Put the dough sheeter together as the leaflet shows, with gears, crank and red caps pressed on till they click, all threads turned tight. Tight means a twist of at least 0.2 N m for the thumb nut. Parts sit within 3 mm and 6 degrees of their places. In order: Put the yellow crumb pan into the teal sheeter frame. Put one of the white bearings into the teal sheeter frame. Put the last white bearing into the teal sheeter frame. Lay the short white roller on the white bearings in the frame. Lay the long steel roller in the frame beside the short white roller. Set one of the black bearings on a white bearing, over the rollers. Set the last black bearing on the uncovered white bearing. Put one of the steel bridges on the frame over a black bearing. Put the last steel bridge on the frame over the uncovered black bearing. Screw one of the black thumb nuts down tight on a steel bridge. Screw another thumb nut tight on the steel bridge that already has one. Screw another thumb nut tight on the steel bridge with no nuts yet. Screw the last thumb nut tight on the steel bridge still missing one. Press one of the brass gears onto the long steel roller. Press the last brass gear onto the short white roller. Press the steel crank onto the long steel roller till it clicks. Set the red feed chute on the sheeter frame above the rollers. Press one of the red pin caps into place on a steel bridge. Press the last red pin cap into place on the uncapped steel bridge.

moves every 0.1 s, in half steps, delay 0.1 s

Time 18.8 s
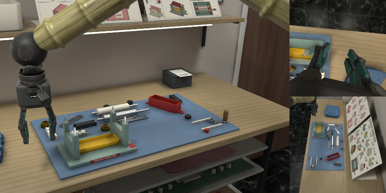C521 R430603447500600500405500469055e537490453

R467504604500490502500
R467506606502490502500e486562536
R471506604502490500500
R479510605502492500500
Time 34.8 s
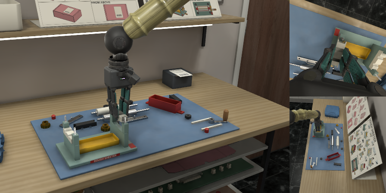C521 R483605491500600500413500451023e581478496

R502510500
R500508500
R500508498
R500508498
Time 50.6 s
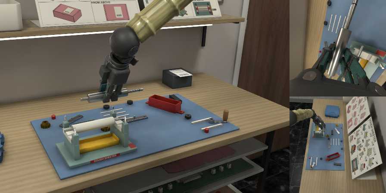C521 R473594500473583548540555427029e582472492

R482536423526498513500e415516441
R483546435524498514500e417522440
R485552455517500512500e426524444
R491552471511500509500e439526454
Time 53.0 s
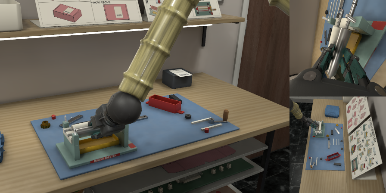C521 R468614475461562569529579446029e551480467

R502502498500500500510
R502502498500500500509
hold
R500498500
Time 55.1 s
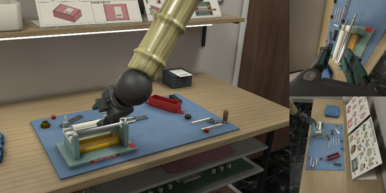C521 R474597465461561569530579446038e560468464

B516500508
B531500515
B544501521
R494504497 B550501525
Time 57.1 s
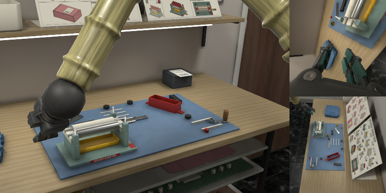C521 R435597443456564563536577447038e522467448

R525502606476502484505e581514616
R529504606472502483500e589518615
R535504603470502483503e590522607
R539508600470504481500e578512576
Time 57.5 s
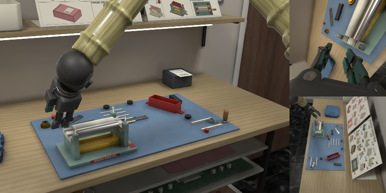C521 R440597462463577552542564435044e539470472

R538512596470504481504e556494534
R530516595470504481500e536490514
R522518598470504481500e520506520
R513530599472504481500e505532532
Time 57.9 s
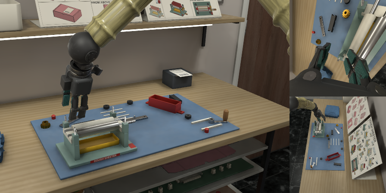C521 R447601484476591533548541422052e552471483

R506546598472502481500e488550535
R502560596474502481500e475558533
R500560591476504484503e467560526
R502558578480504486500e462560518
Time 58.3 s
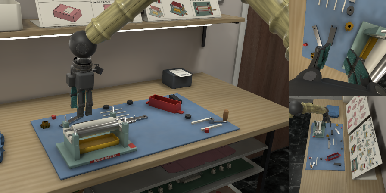C521 R449612508492599511550513414052e551480490

R503552564485502490500e470566525
R502544540491500493500e483564530
R504534518496500496500
R504516502
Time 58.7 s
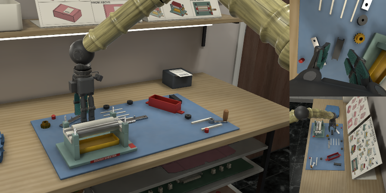C521 R448624521500600499549500413055e545493495

hold
hold
hold
R502498484502500500481
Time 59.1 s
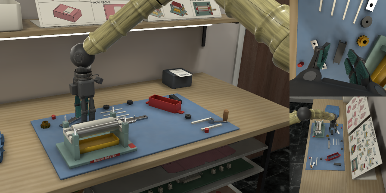C521 R449626523500600499549499413055e545492495

R501512486
R499518490
R497518494
R498514496
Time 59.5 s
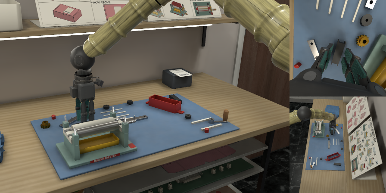C521 R449628521500600500549500413036e544491494

R498510496
hold
hold
R500504498
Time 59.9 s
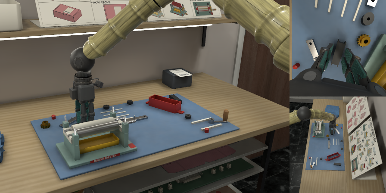C521 R449629521500600500549500413036e543493494

R500504498500500500478
hold
hold
hold
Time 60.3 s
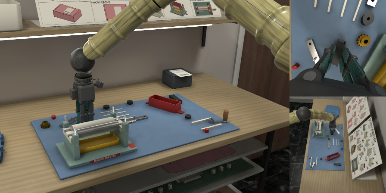C521 R449630521500600500549500413023e543494495

hold
hold
hold
hold
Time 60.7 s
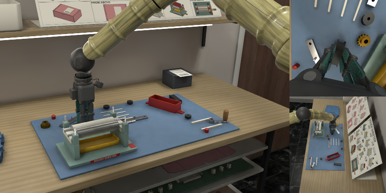C521 R449630521500600500549500413023e543495495

R500504498
R500504496
hold
hold
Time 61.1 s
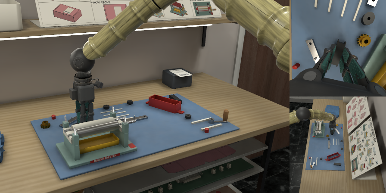C521 R449630521500600500549500413023e542496496

R500504498
R500502498
R500486496498496500500
R501468490500490500500
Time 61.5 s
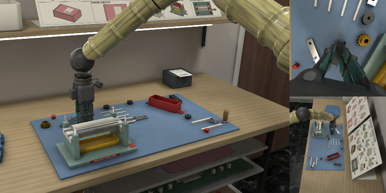C521 R449630521500600500549500413023e542497496

R503450476500476500500
R503438455500460500500e514480497
R505426433498440498500e501458474
R507420417498428498500e496448462
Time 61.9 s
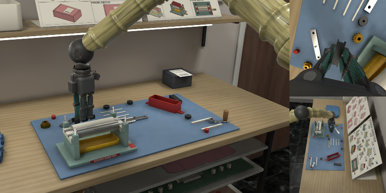C521 R449621517499600499563500423023e546490494

R506420409498422500500e498456466
R506426407498420500500e499468474
R504438407500420500500e494480479
R500454405500420500500e498500498
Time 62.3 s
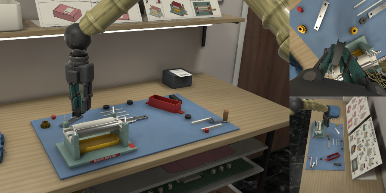C521 R450604498500600498597499475023e548473482

R492470408500426500500
R487482417500434502500
R485496437500448502500
R484508459500460500500
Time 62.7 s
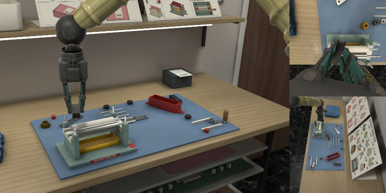C521 R449596477500600500596500527023e548468478

R484522478498470500500
R487534487496476500500
R493530487498484500500
R501524486500492500500
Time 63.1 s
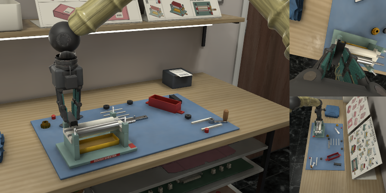C521 R446601472500600499588500547023e545473480

R503512486
hold
hold
R503496494
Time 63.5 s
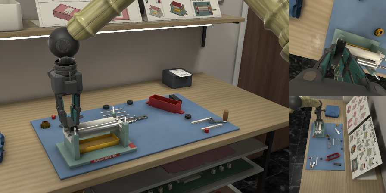C521 R446604471500600499587500549023e543474480

hold
hold
R499504506
R499506512
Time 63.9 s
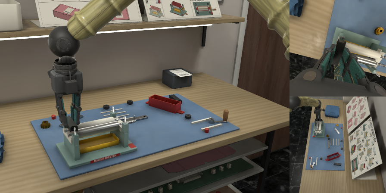C521 R447603469500600500587500549023e543474480

hold
hold
hold
hold
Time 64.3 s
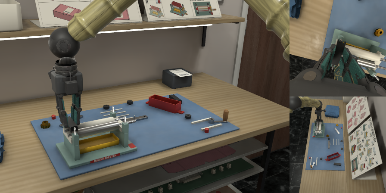C521 R446604472500600499587500549023e543475481

R501496492
R499502494
R500506498
R500508502
